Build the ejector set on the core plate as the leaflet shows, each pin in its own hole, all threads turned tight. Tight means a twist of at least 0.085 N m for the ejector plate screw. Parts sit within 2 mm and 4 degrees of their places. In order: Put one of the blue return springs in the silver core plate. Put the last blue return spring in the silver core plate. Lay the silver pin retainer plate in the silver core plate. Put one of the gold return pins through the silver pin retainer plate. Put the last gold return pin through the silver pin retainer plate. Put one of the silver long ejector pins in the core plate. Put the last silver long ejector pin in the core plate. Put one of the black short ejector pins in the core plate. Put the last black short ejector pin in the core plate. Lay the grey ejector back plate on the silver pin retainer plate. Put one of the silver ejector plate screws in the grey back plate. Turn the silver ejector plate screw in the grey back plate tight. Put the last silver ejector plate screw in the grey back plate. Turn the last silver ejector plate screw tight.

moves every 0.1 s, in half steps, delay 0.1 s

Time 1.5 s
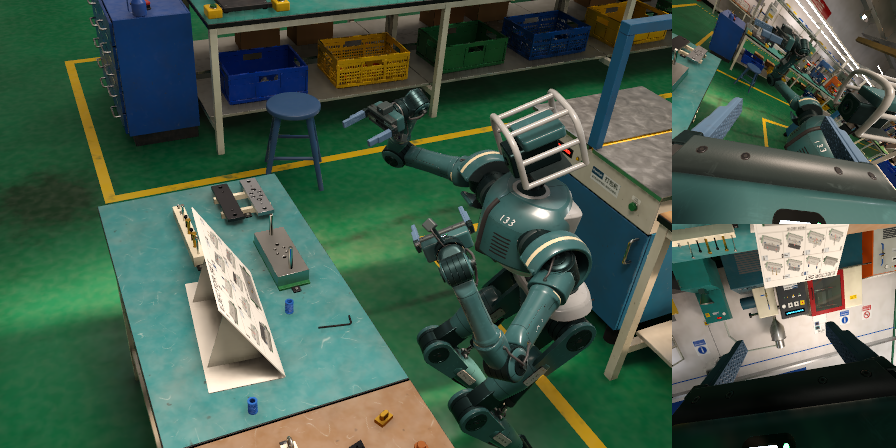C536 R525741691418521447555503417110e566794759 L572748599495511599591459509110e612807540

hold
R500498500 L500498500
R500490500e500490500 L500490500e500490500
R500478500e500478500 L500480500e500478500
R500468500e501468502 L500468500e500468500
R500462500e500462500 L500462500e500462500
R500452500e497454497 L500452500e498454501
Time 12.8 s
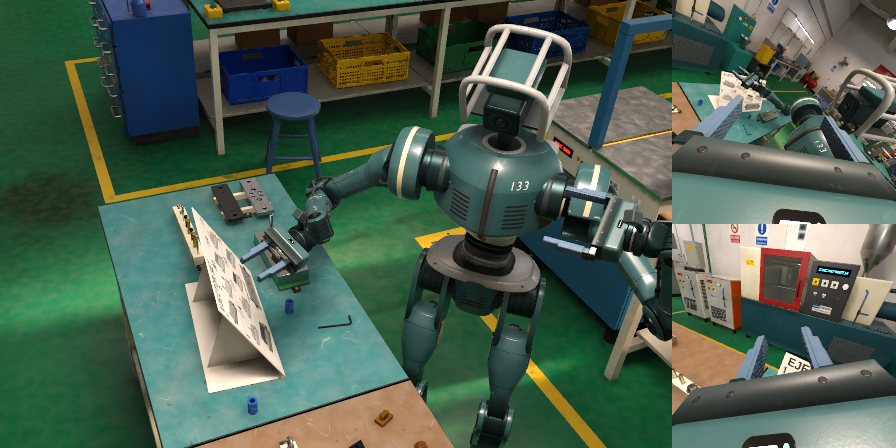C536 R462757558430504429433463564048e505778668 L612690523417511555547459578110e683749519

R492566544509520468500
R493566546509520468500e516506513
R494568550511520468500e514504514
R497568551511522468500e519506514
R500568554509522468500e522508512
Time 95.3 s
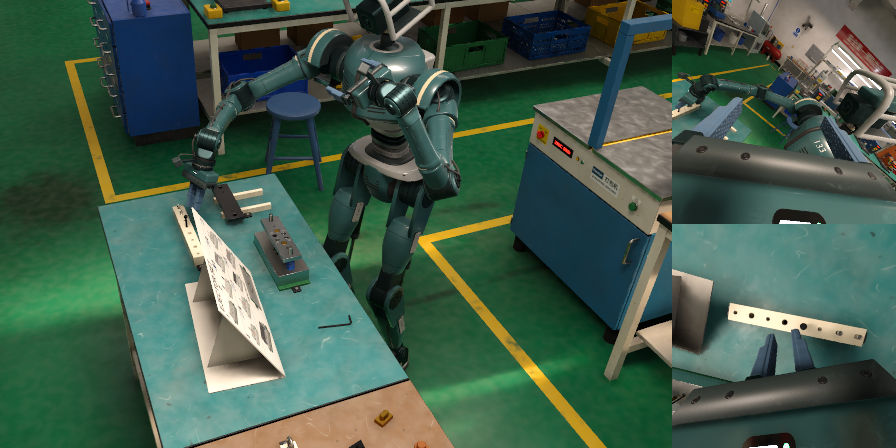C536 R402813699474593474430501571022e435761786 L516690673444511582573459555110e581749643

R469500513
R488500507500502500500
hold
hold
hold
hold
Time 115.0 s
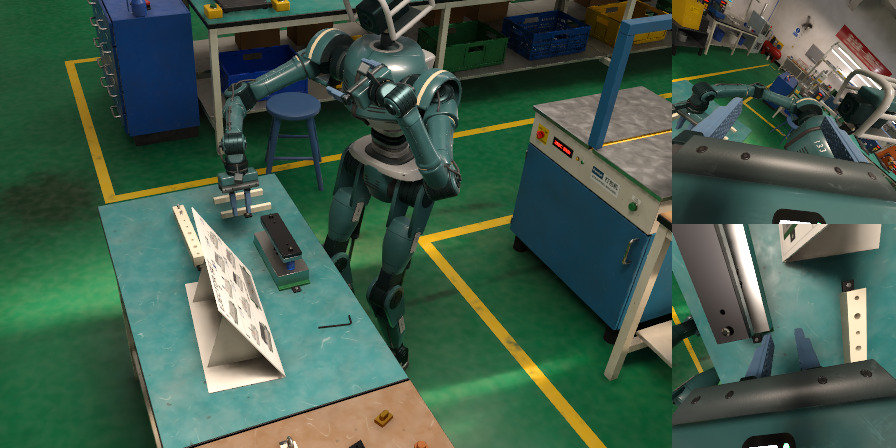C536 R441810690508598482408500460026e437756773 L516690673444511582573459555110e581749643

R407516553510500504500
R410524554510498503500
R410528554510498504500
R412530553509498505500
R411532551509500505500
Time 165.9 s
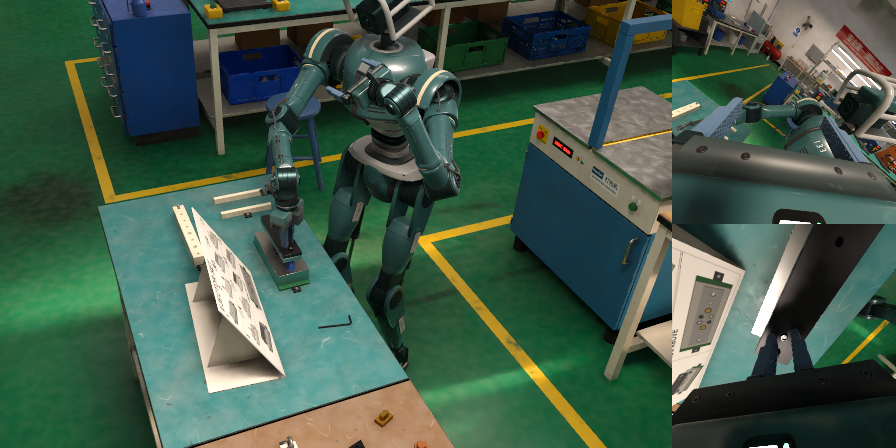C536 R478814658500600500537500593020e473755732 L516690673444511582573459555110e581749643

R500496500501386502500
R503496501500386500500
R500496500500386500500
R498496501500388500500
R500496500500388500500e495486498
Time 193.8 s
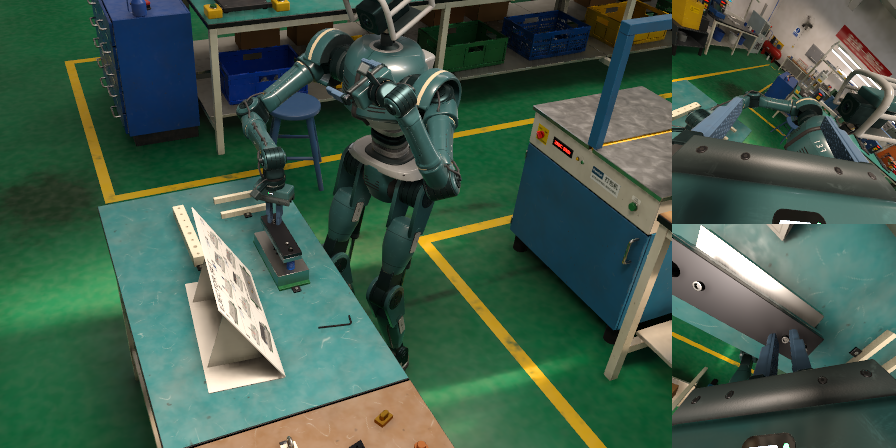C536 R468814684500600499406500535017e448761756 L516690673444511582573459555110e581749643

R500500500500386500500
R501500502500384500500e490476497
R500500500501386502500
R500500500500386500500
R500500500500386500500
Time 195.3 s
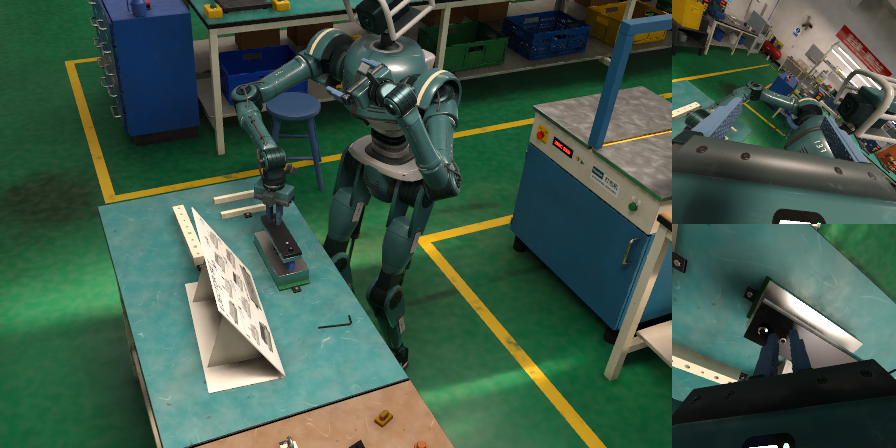C536 R468814684500600500596500472017e444749754 L516690673444511582573459555110e581749643

R500500500498430501500
R502500499500470500500
hold
hold
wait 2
R502500499499546498500
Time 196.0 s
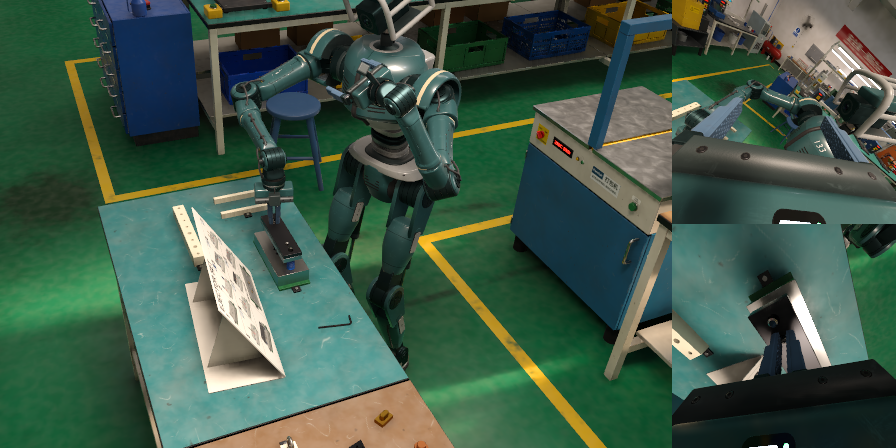C536 R467814684500600500599500514009e444747754 L516690673444511582573459555110e581749643

R502500499499592498500
R502500499500614500500
R502500499500614500500e503508501
R502500499499616498500
R502500499499614498500
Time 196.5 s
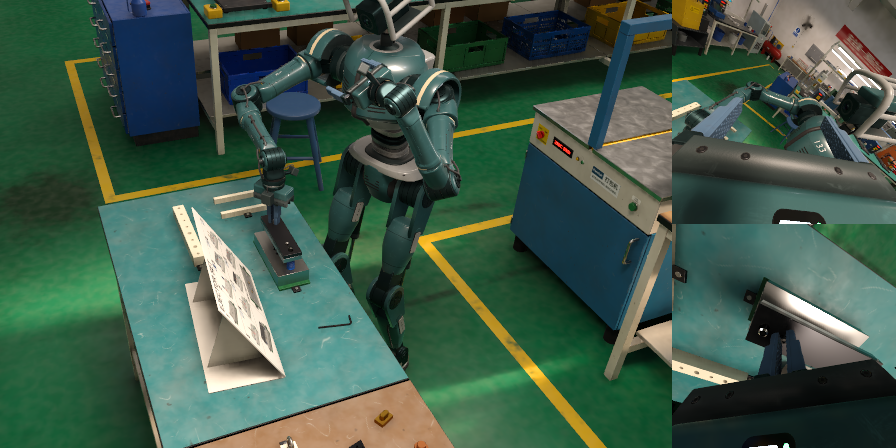C536 R467814684500600500583500445009e444749754 L516690673444511582573459555110e581749643

R502500499500614500500
R502500499500614500500e503510501
R502500499499614498500
R502500499499614498500
R502500499500614500500
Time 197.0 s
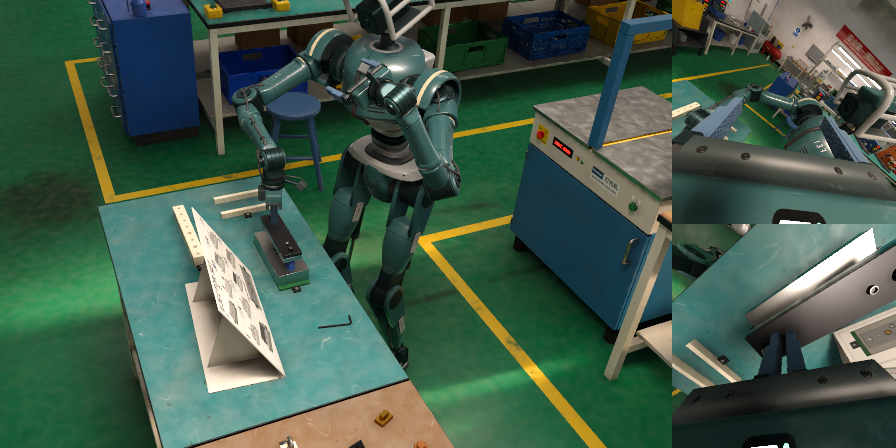C536 R467814684500600500495500400009e445753755 L516690673444511582573459555110e581749643

R502500499499616498500
R502500499499614498500e505514502
R502500499499614498500
R502500499499614498500
R502500499499614498500
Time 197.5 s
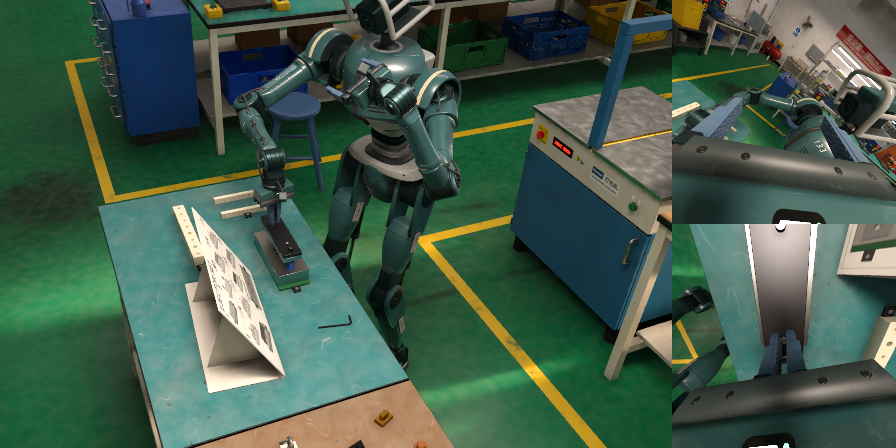C536 R467814684500600500412500453009e446757756 L516690673444511582573459555110e581749643

R502500499499614498500
R502500499499614498500e507516501
R502500499499614498500
R502500499499614498500
R504500498499614498500
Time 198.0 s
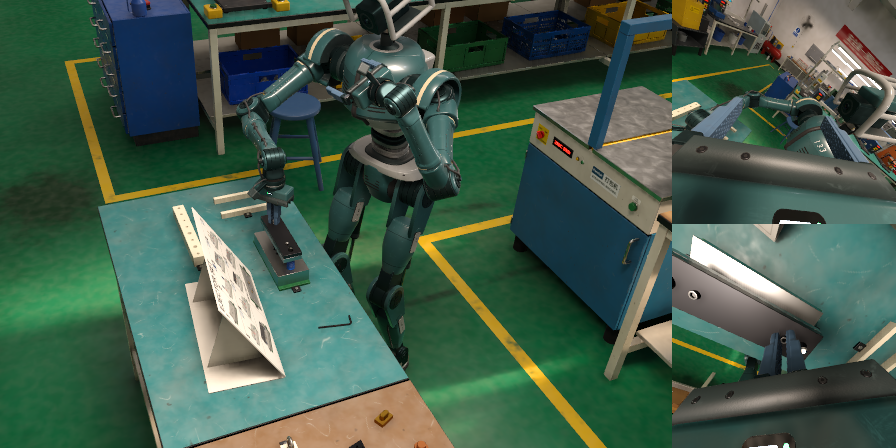C536 R467815684500600500410500543009e448762756 L516690673444511582573459555110e581749643

R504500498499614498500
R504500498499614498500e512520502
R504500498499616498500
R504500498499614498500
R504500498499614498500
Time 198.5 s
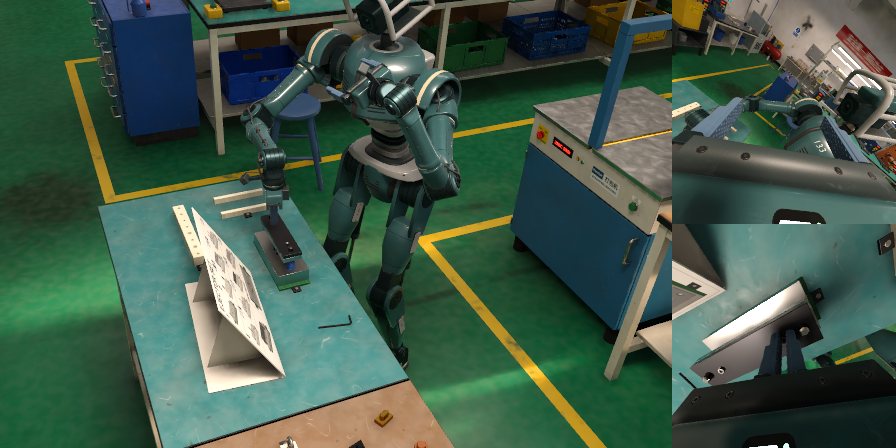C536 R467815684499600500501500600009e452768756 L516690673444511582573459555110e581749643

R504500498497614499500e518522501
R503500497497608499500
R503500497499570498500
R503500497499530498510
R503500497497508499509
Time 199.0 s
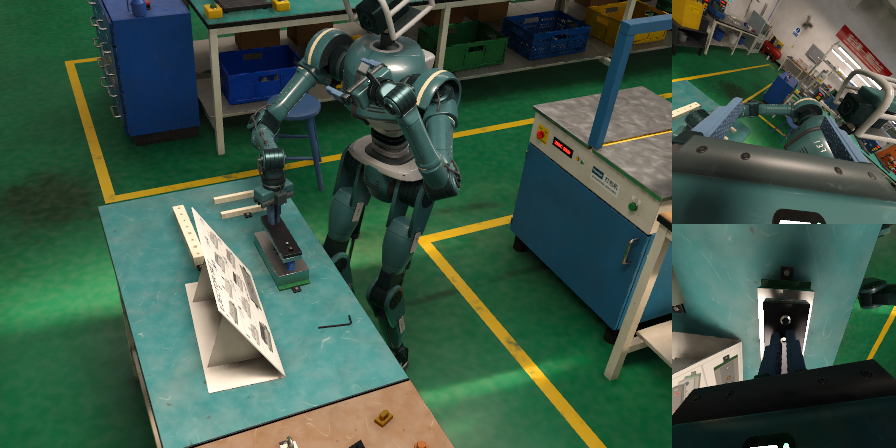C536 R467815684500600501580500560009e457773757 L516690673444511582573459555110e581749643

R502500499500494500500
R498500501500454500500
R498500501500412500500
R498500501500390500500
R500500500501388502500e477472501
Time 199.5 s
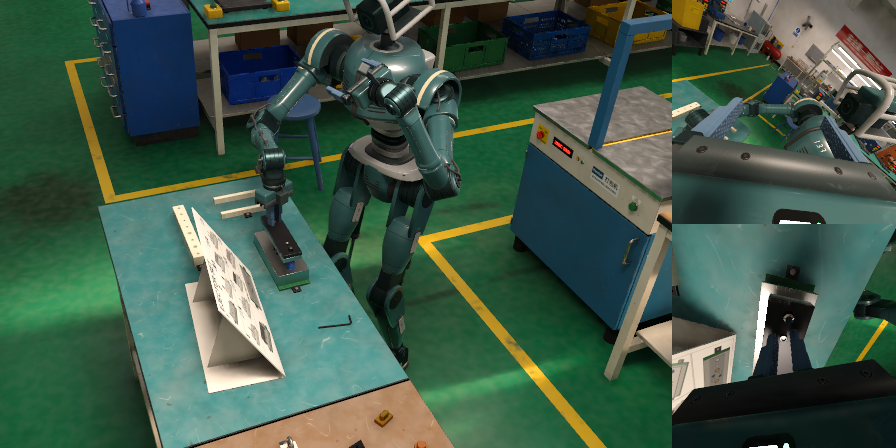C536 R468815684500600500560500580018e455772757 L516690673444511582573459555110e581749643

R500500500498386501500
R500500500500386500500
R499500503500386500500
R500500500500386500500
R500502500500386500500
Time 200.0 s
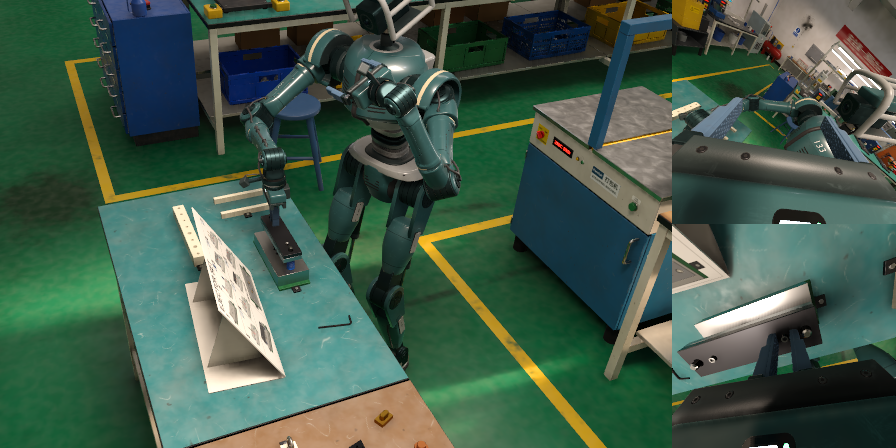C536 R468815684500600500462500593018e450766757 L516690673444511582573459555110e581749643

R500502500501386502500e488474496
R498502501501384502500
R497502499500386500500
R498502501500386500500
R500502500500386500500
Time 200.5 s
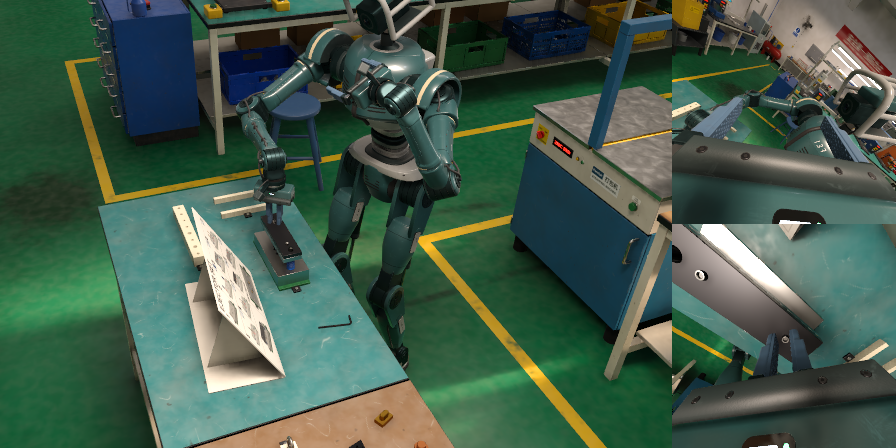C536 R468815684500600500401500514017e448760756 L516690673444511582573459555110e581749643

R500502500500384500500e492478497
R499502498500384500500
R501502497498386501500
R502502499500386500500
R500502500500386500500
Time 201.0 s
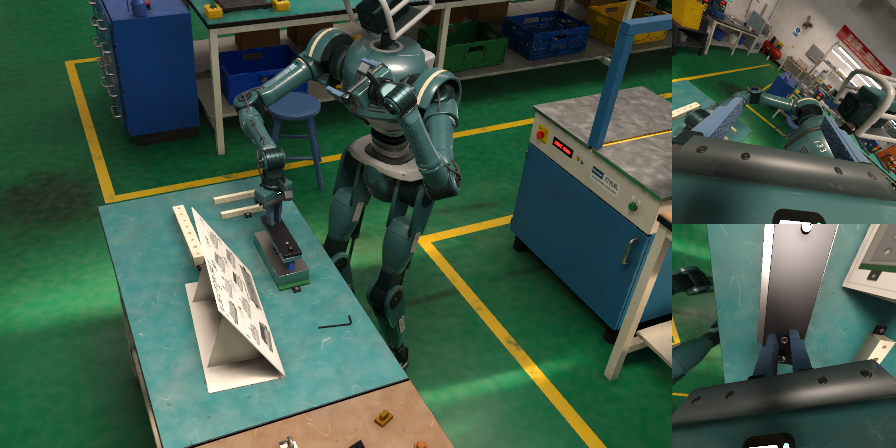C536 R468814684500600500437500422018e446755755 L516690673444511582573459555110e581749643

R496502502500386500500
R498502501498384501500e493482499
R500502500498386501500
R498502501501386502500
R498502501500386500500
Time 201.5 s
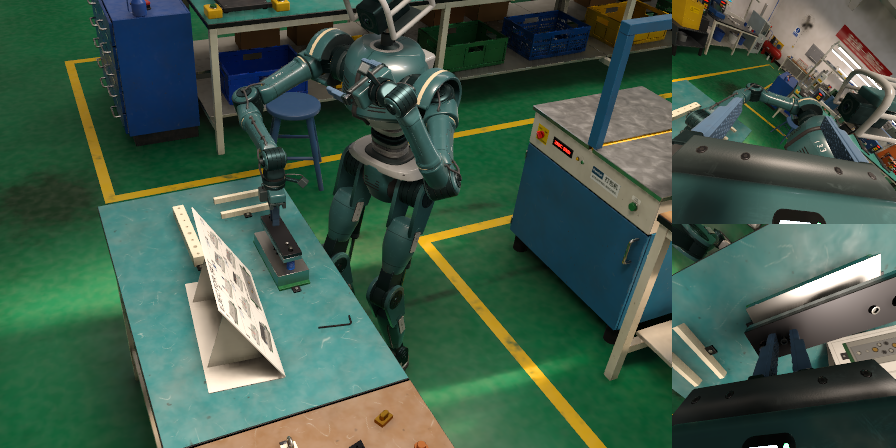C536 R468814684500600500535500406017e444751755 L516690673444511582573459555110e581749643

R497502499500384500500
R499502498500384500500
R499502498500386500500e497482497
R500502500498392501483
R500502500498428501500
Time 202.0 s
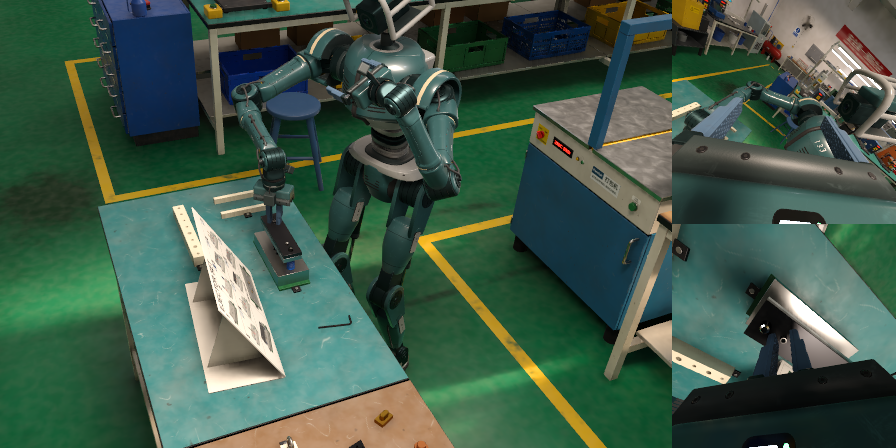C536 R468814684500600501596500472018e444748754 L516690673444511582573459555110e581749643

R501502502500470500500
hold
hold
hold
hold
R503502501502548499500
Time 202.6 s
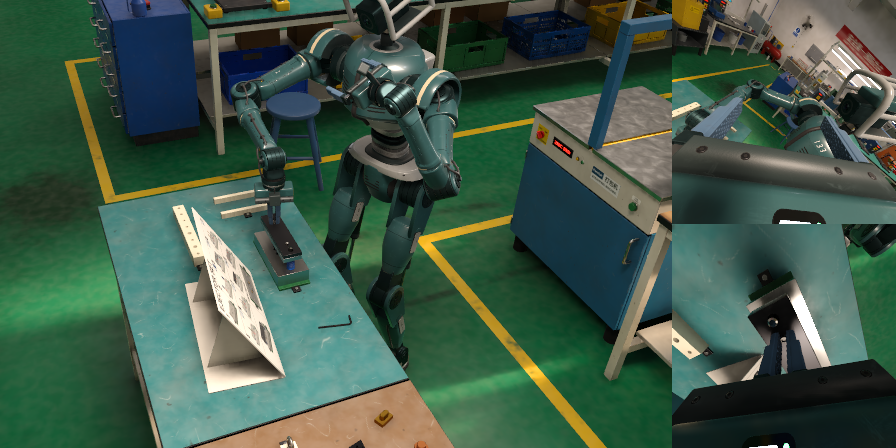C536 R467814684499600500599501514009e444747754 L516690673444511582573459555110e581749643

R503502501501594497500
R503502501499614498500
R503502501500616500500e503510501
R503502501502616499500
R503502501501616497500
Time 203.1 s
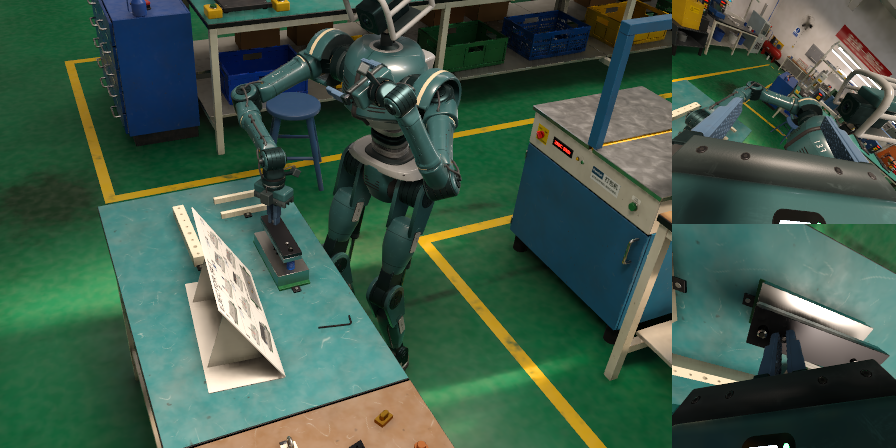C536 R467814684499600500577500437009e444749754 L516690673444511582573459555110e581749643

R503502501499614498500
R503502501499616498500
R503502501499616498500e504512498
R504502500501616497500
R504502500502616499500
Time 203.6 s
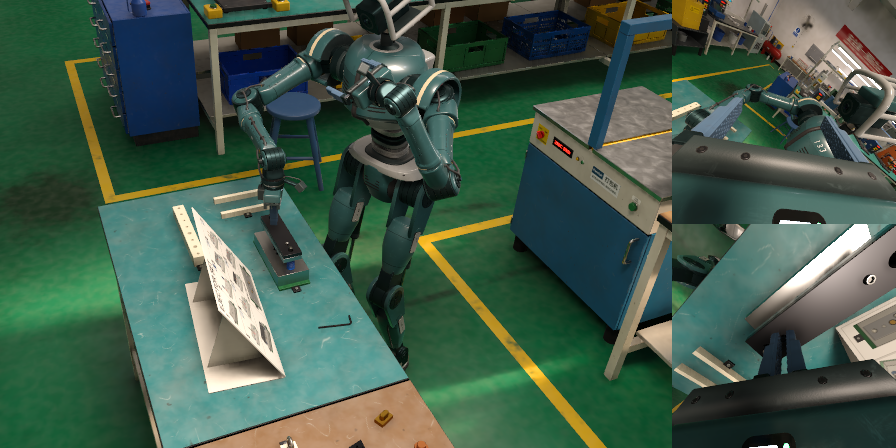C536 R467814684500600500485500401009e445753755 L516690673444511582573459555110e581749643

R504502498499616498500
R504502498499614498500
R504502498499614498500e505516502
R504502498499616498500
R504502498499616498500
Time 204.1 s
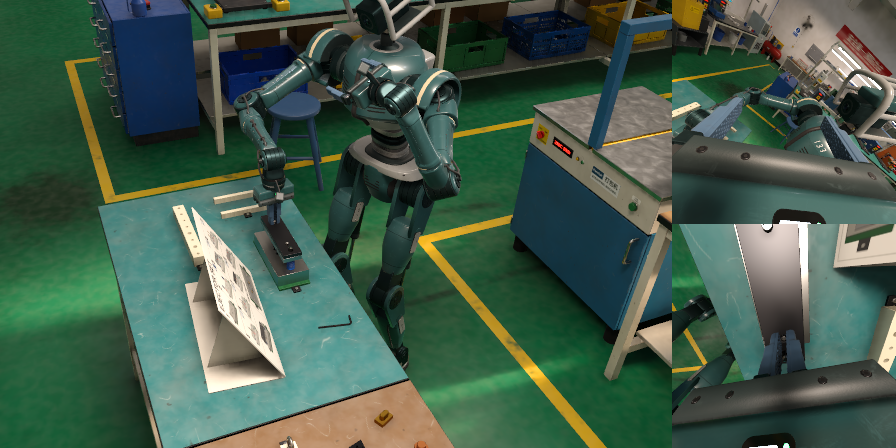C536 R467814684499600500407500462009e446757756 L516690673444511582573459555110e581749643

R504502498499614498500
R504502498499614498500
R504502498499614498500e510518503
R503502497499616498500
R501502497499616498500
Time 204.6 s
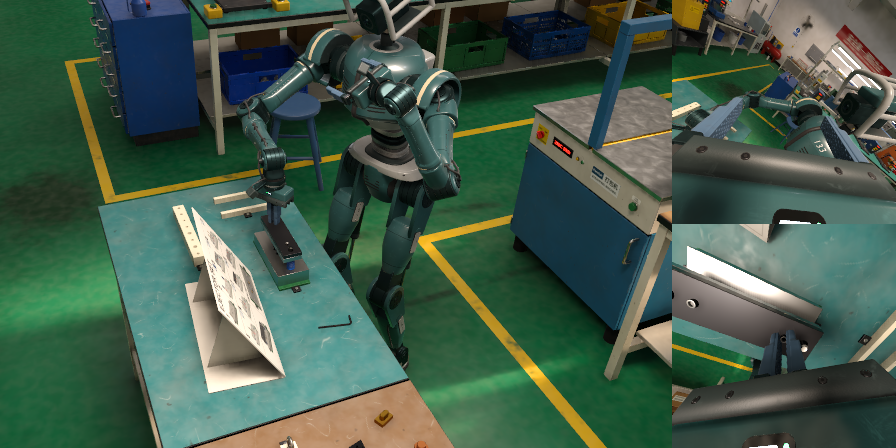C536 R467815684499600500414499551009e448762756 L516690673444511582573459555110e581749643

R501502497499616498500
R501502497499616498500e512522504
R501502497497616499500
R501502497497614499500
R501502497499614498500
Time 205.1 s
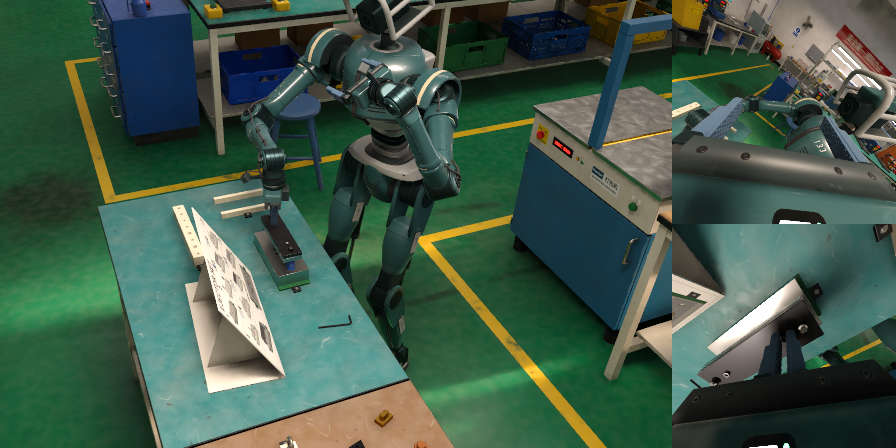C536 R467815684500600500511500599009e452767757 L516690673444511582573459555110e581749643

R501502497499616498500e520524501
R502502499499608498500
R502502499500570500500
R502502499500530500510
R502502499500510500509
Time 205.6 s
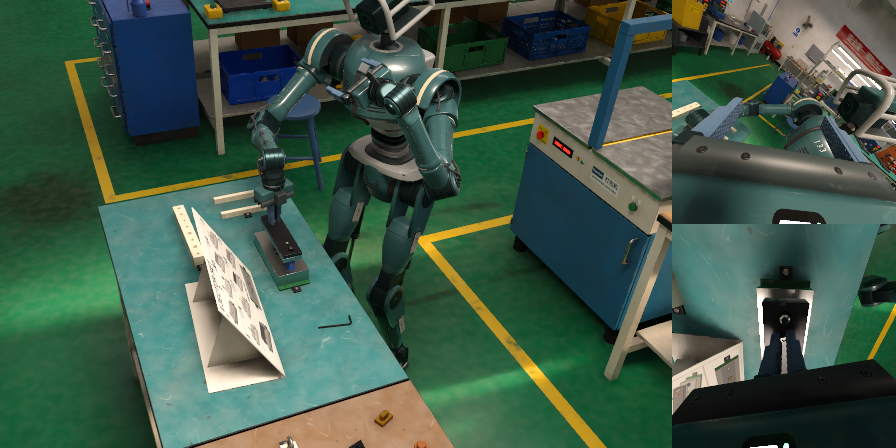C536 R467815684500600500580500560009e456773757 L516690673444511582573459555110e581749643

R502502499499498498500
R502502499500456500500
R502502499500412500500
R498502501500390500500e477474501
R496502502500386500500
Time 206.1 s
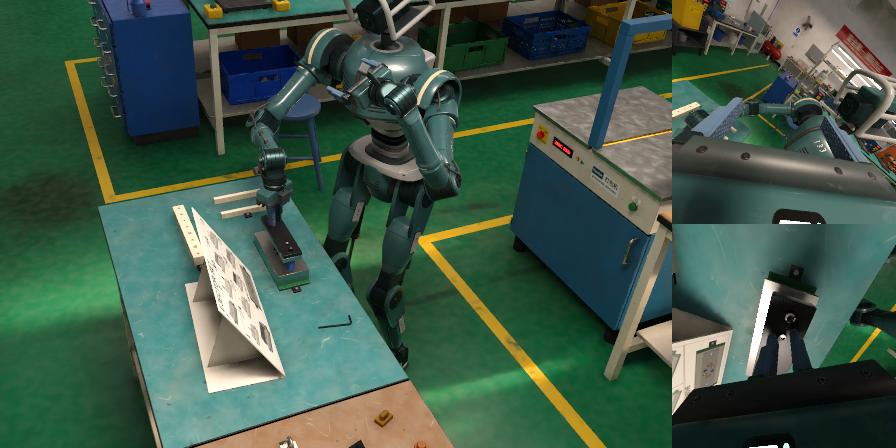C536 R468815684500600500552500585018e455772756 L516690673444511582573459555110e581749643

R496502502499384503500
R498502501499384503500
R496502502500384500500
R496502500500386500500e482472499
R496502500500386500500
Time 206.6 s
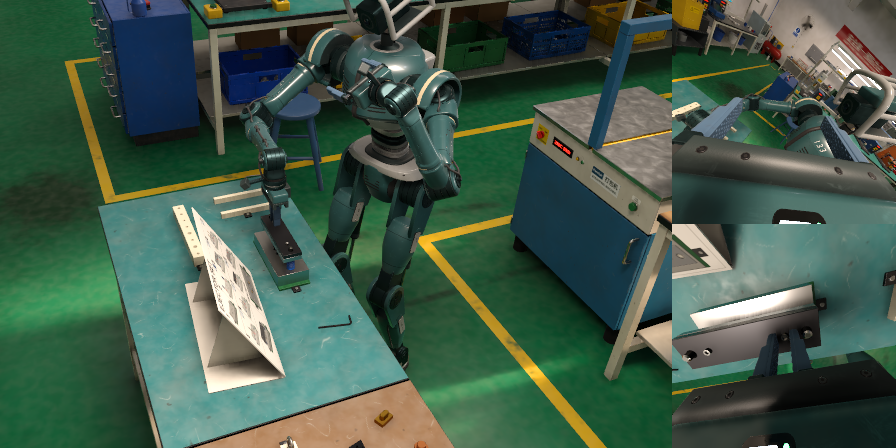C536 R468815684500600500452500588017e451766756 L516690673444511582573459555110e581749643

R496502500501386502500
R497502499501384502500
R500502500500384500500
R500502500500386500500
R500502500500386500500e489478500
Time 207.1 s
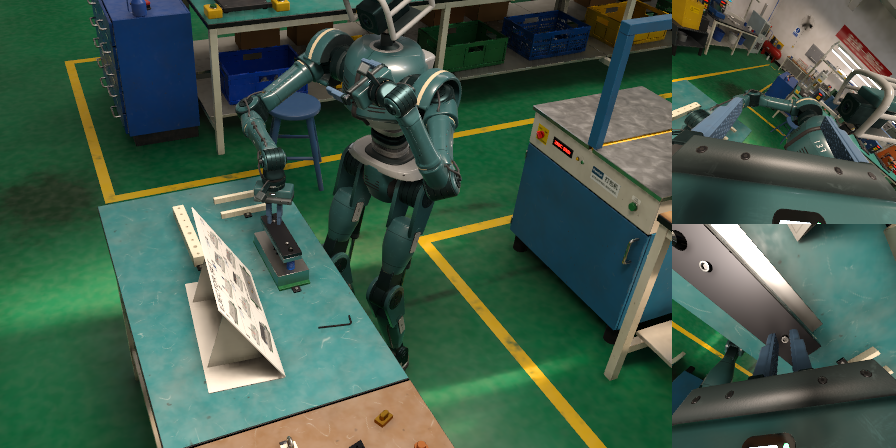C536 R468815684500600500400500504017e448760756 L516690673444511582573459555110e581749643

R499502498498386501500
R500502500500386500500
R501502502500384500500
R498502501500384500500
R500502500500384500500e495480498
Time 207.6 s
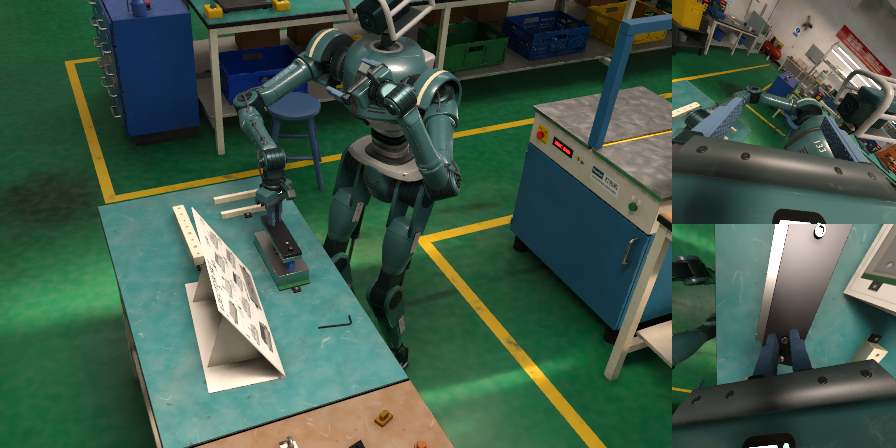C536 R468814684500600500446500416018e446755755 L516690673444511582573459555110e581749643

R498502501499386503500
R500502500498386501500
R500502500500386500500
R497502499500386500500
R497502499500386500500
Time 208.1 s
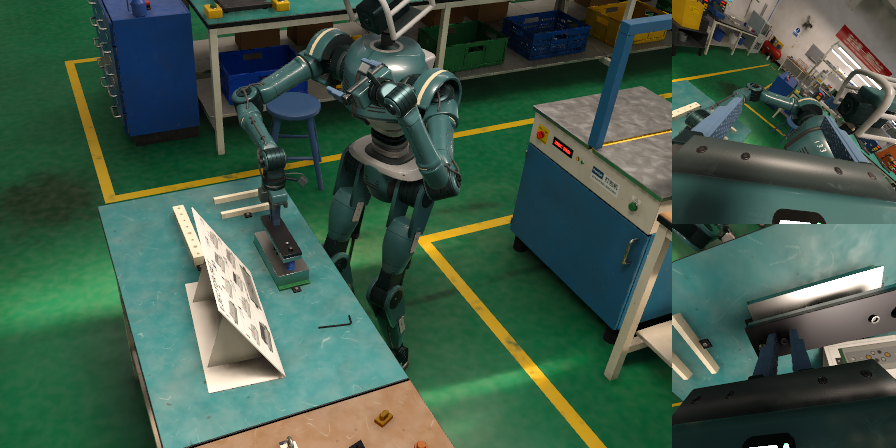C536 R468814684500600500544500410018e444751755 L516690673444511582573459555110e581749643

R497502499498384501500e496482495
R499502498498386501500
R500502500500386500500
R500502500500392500483
R500502500500430500500
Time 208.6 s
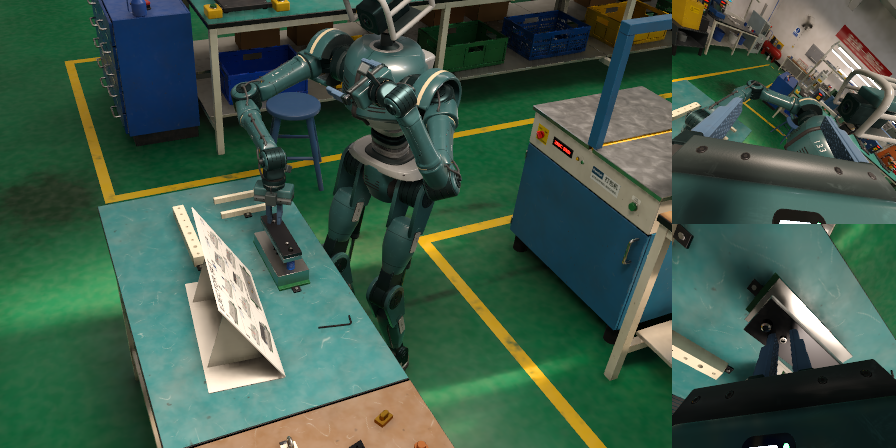C536 R468814684500600500600500492017e444747754 L516690673444511582573459555110e581749643

R500502500500470500500
hold
hold
R504502498500546500500
R504502498499590498500
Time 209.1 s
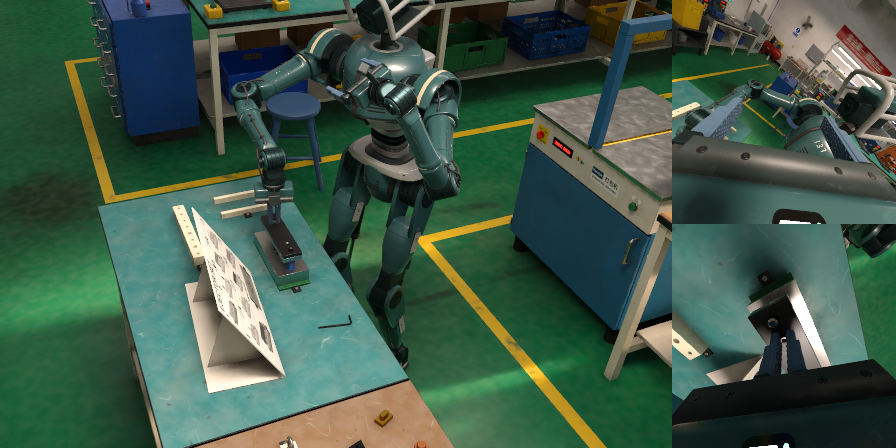C536 R467814684500600500599500512009e444747754 L516690673444511582573459555110e581749643

R504502498499612498500e501508502
R502502499500614500500
R502502499500614500500
R502502499499614498500
R502502499499614498500
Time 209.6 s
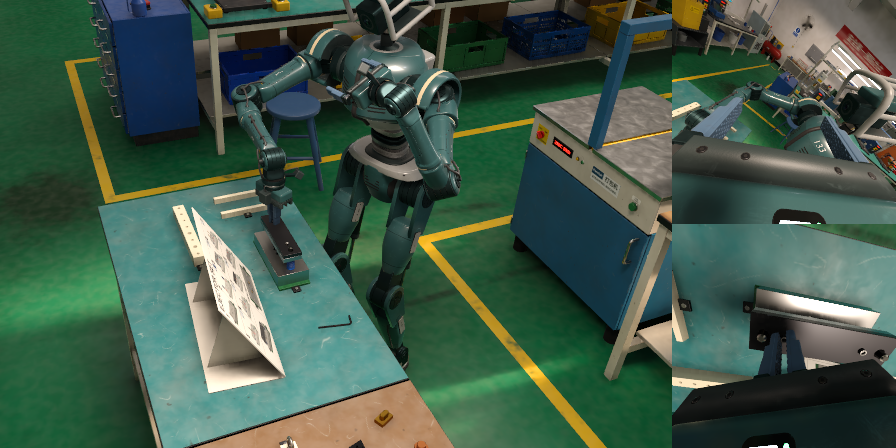C536 R467814684500600500572501431009e444749754 L516690673444511582573459555110e581749643

R502502499500614500500
R502502499500616500500e504510500
R502502499499614498500
R502502499499614498500
R502502499499612498500
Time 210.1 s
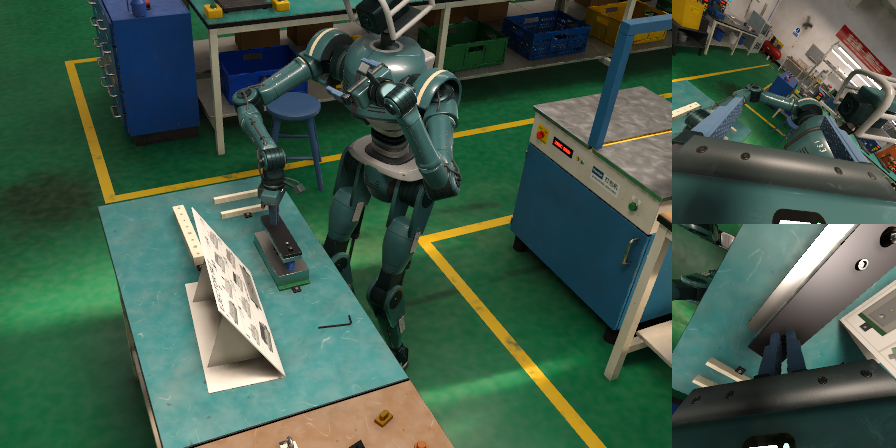C536 R467814684500600500470500405009e445753755 L516690673444511582573459555110e581749643

R502502499499614498500
R503502501499614498500e503514503
R503502501501614497500
R502502499501612497500
R502502499502612499500
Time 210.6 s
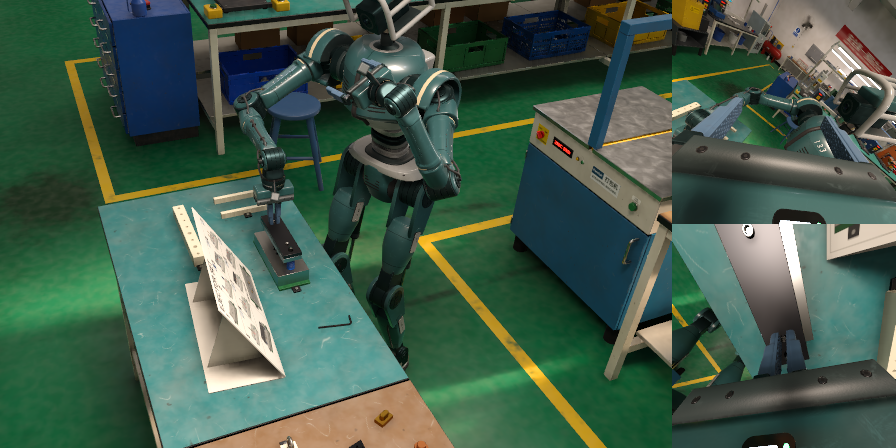C536 R467814684500600500403500476009e446757756 L516690673444511582573459555110e581749643

R502502499500612500500
R502502499499612498500
R504502498499612498500e508518503
R504502498499612498500
R504502498499612498500
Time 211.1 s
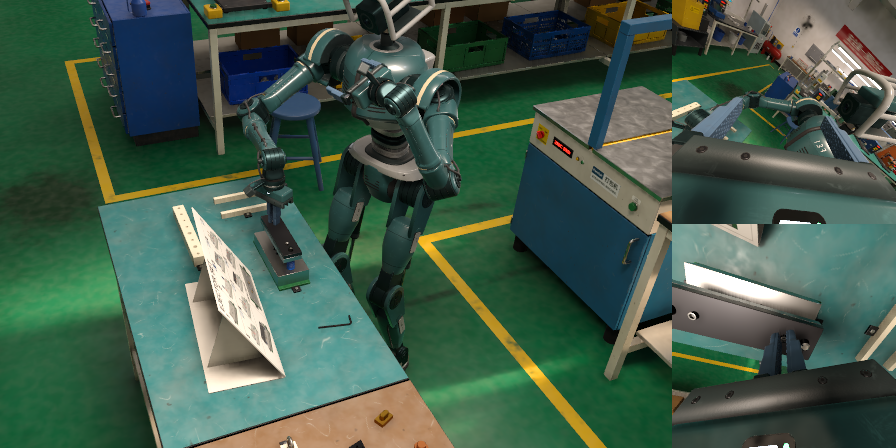C536 R467815684500600500428500569009e448762756 L516690673444511582573459555110e581749643

R504502498499612498500
R504502498499614498500
R504502498499614498500e513520501
R501502497499606498500
R501502497500568500500
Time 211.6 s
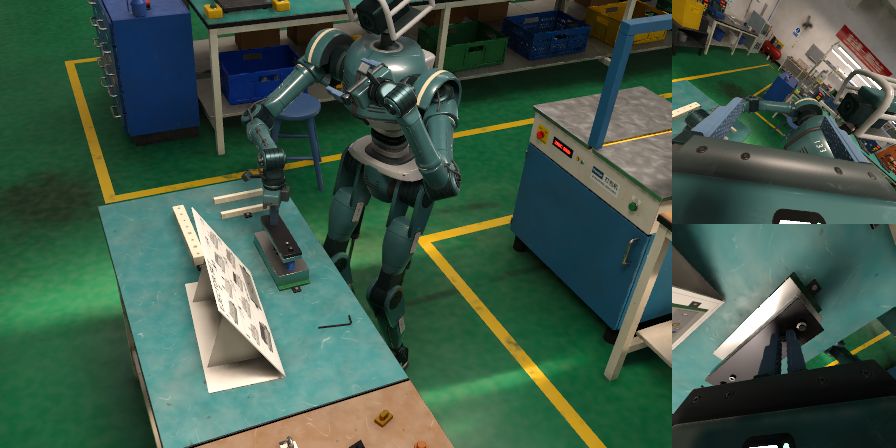C536 R468815684500600500520500598009e452768757 L516690673444511582573459555110e581749643

hold
R500502500
hold
R500502500499508498500
R500502500499544498500
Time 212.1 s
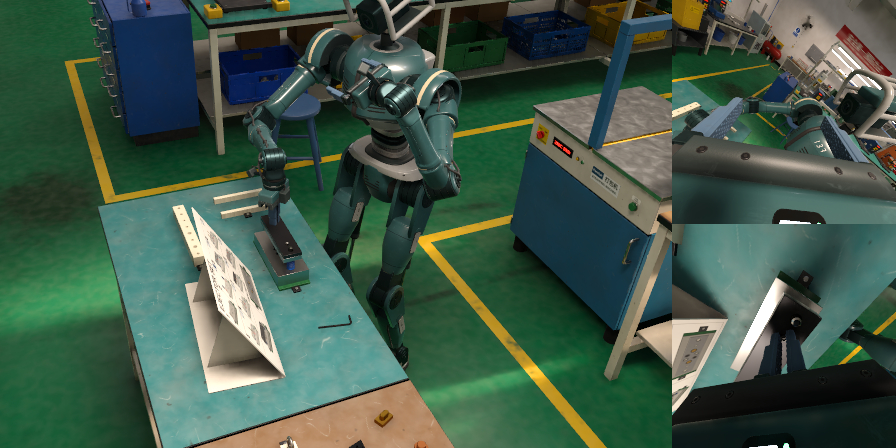C536 R468815684500600500540500592008e453769756 L516690673444511582573459555110e581749643

R500502500500578500500
R500502500500562500500
R500502500500528500500
hold
hold
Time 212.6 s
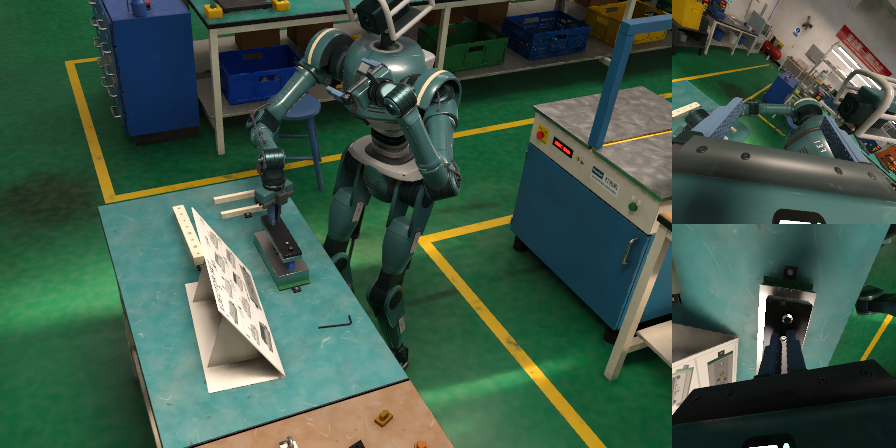C536 R468815684500600500572500569009e455772757 L516690673444511582573459555110e581749643

R500502500500500500510
R500502500500500500508
hold
hold
R500502500500492500500
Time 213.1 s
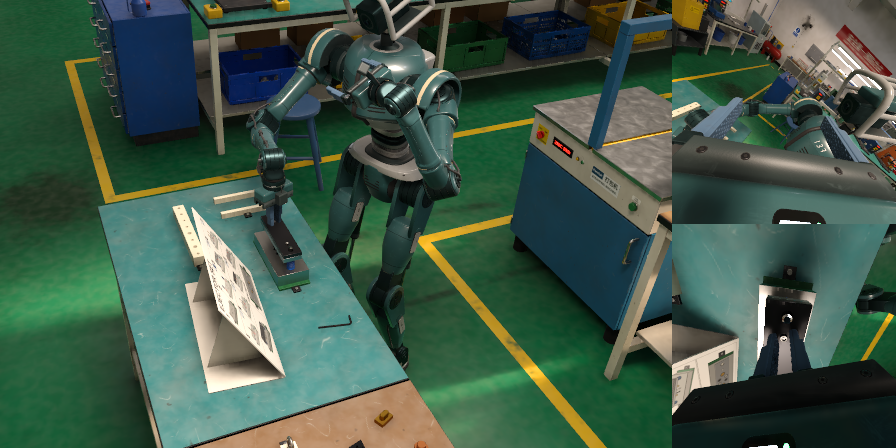C536 R468815684500600500573500569017e455772756 L516690673444511582573459555110e581749643

R500502500500462500500
R500502500498428501500e484482502
R498502501498410501500
R496502502500406500500
R496504502501406502500
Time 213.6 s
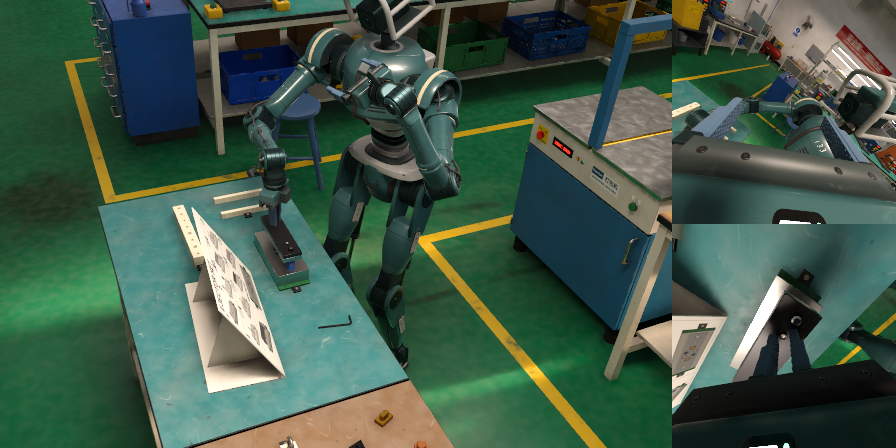C536 R468815684500600500530500595017e453769757 L516690673444511582573459555110e581749643

R496504500501404502500
R496504502500404500500
R496504500500406500500e485478500
R496504502500406500500
R496504500498412501483
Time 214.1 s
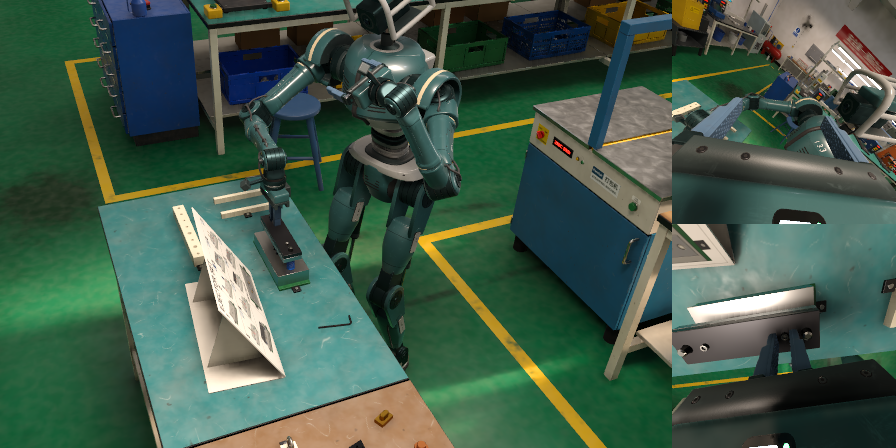C536 R468815684500600500448500586017e450764756 L516690673444511582573459555110e581749643

R497504499498444501500
R497504497498476501500
hold
hold
hold
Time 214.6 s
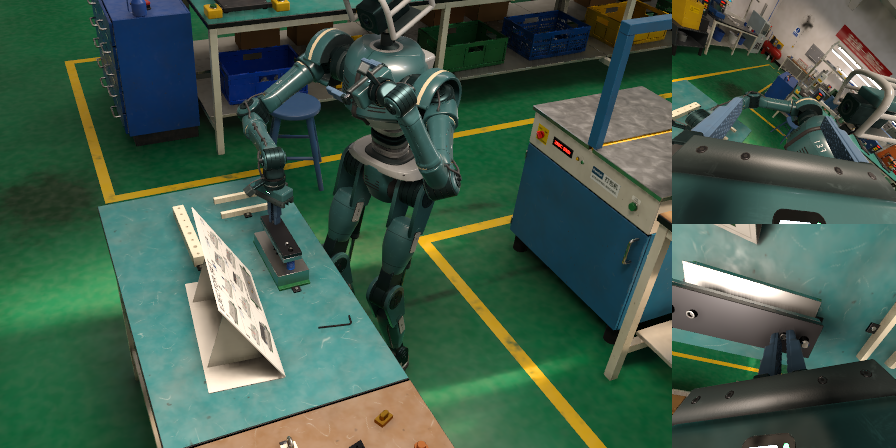C536 R468815685500600500422500563009e448762757 L516690673444511582573459555110e581749643

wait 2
R500504494500544500500
R500504494500590500500
R498502496498610501500e510518503
R498502496497612499500
R501502497497614499500
